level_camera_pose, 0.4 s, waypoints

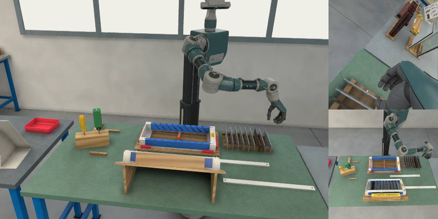R 633 753 1450, -22 97 8, 97 23 -11, 22, tips 11 23 124, 21 60 125, 4 60 125, -12 68 121, -28 70 109. Base. Camera 926, 0 43 90, 100 0 0
R658688612478597508597523489022t500500500i500500500m500500500r500500500l500500500 B500500500

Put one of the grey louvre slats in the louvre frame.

R657703612466594504593535487022i500500499
